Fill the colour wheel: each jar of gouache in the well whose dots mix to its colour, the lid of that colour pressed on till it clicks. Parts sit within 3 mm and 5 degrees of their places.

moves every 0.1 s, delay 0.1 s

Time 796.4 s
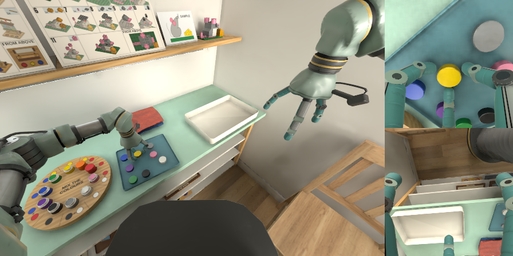C544 R574567329500600500400500499142t500418647i571541647m429541647e624533286 L427646353500600500591500541044t500530647i526485647m474485647e384574299

Lt500491500i493504500m507504500
Lt500497499i496502499m504502499
Lt500490496i488507495m512507495
Lt500485494i481511491m520512491
L498493499500499500500t500483493i480512490m520512490
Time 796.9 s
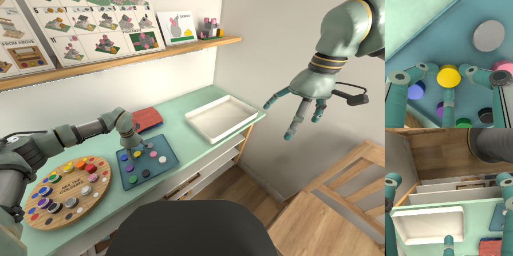C544 R574567329500600500400500499142t500418647i571541647m429541647e624533286 L427646353500600500591500541034t500525646i522487646m478487646e384574299

L495480497500498500500t500484494i481511491m518510491
L485466494501496500500t500485494
L471458488501493500500
L456462482500489500500
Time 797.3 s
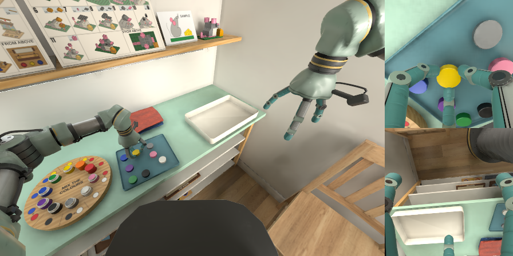C544 R574567329500600500400500499142t500418647i571541647m429541647e624533286 L425641353500600500591500542030t500524645i520488645m480489645e382571297

L445472478500486500500
L439483477500484499500
L435491476500483500500
L435496476499483500500
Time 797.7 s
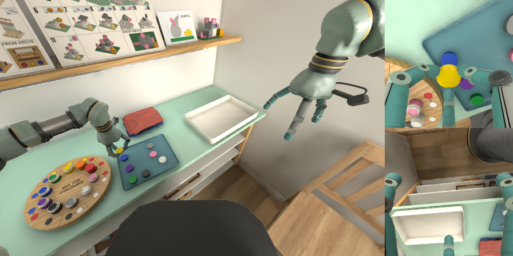C544 R574567329500600500400500499142t500418647i571541647m429541647e624533286 L408631347500600501583500556030t500524646i520488645m480489645e371565286

L435498476499483500500
L435499476500483500500
L435499476500483500500
L436499476500484501500
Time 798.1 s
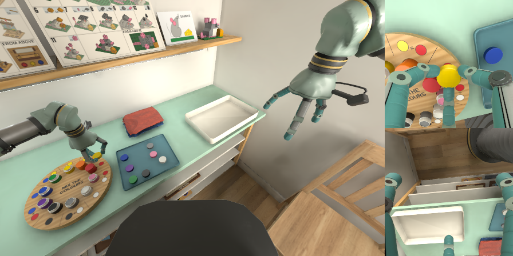C544 R574567329500600500400500499142t500418647i571541647m429541647e624533286 L385630339500600500570500572030t500524646i520488645m480489645e362563272

L438498476500484501500
L447498479500486501500
L459498484500489500500
L475499490500493500500
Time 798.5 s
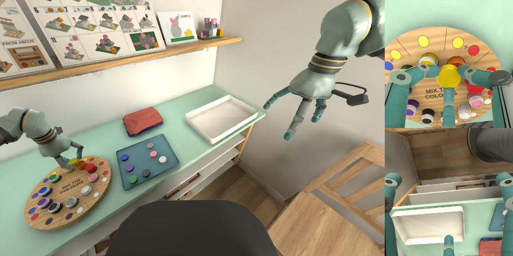C544 R574567329500600500400500499142t500418647i571541647m429541647e625533286 L364630331500600500555500584030t500524646i520488645m480489645e358561261

L486499494i482512491m518510492
hold
hold
hold
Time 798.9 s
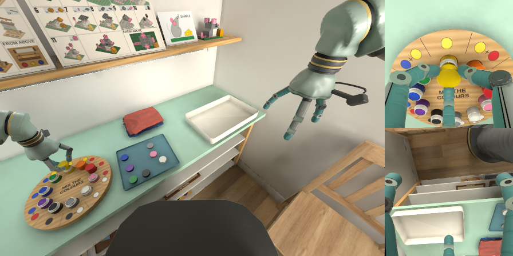C544 R574567329500600500400500499142t500418647i571541647m429541647e624533287 L357630328500600500549500587030t500524646i521488645m480488645e357560258

hold
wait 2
L502498500
hold
hold
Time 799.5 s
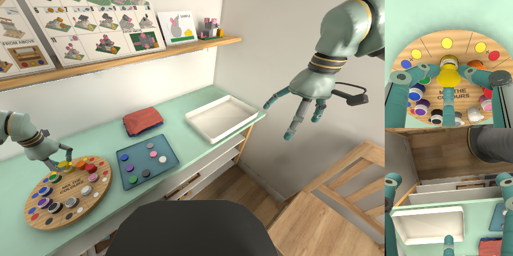C544 R574567329500600500400500499142t500418647i571541647m429541647e624533287 L357630329500600500550500587030t500524646i521489646m481488646e357560258

hold
L500504498
L500510497
L500514497
L501513498
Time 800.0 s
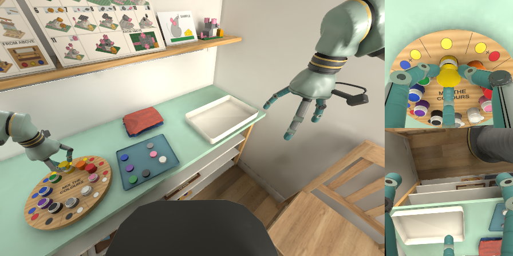C544 R574567329500600500400500499142t500418647i571541647m429541647e624533287 L357632328500600500550500587030t500524646i521489646m481488646e357561258

L501509499
L501507499m517511491
hold
hold
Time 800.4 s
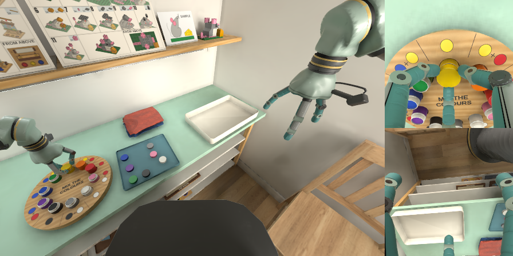C544 R574567329500600500400500499142t500418647i571541647m429541647e624533286 L357636328500600500550500587030t500524646i521489646m480488646e357562259

hold
L501505499t500480491i476515486m522514487
L500510498t500468481i462522470m536522471
L500514498t500460471i455526455m544526456
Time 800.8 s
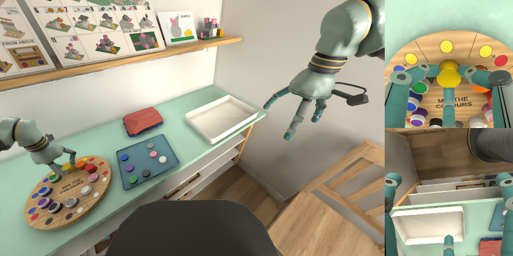C544 R574567329500600500400500499142t500418647i571541647m429541647e624533287 L357637328500600500550500587030t500523646i520489645m480489645e357562259

L500516498t500460471i455526455m544526456
Lm545525455
Lm543524457
L499510497t500465475
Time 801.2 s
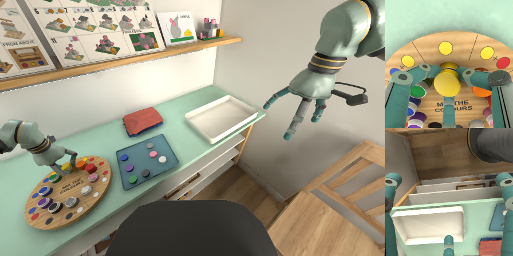C544 R574567329500600500400500499142t500418647i571541647m429541647e624533287 L356639329500600501549499587023t500519643i519491644m483491643e357564260

L499512498
hold
L499513498
L499516498
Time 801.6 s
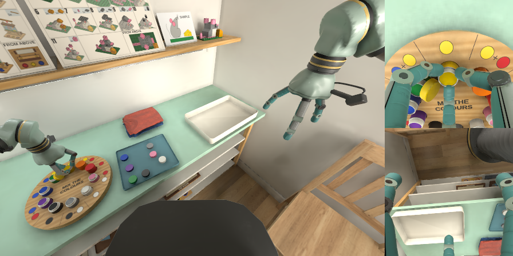C544 R574567330500600500400500499142t500418647i571541647m429541647e623534288 L356638329499600500549500587022t500519643i520494644m484490643e356563260

L499518497
L499519497
Li454518458m541525459
hold
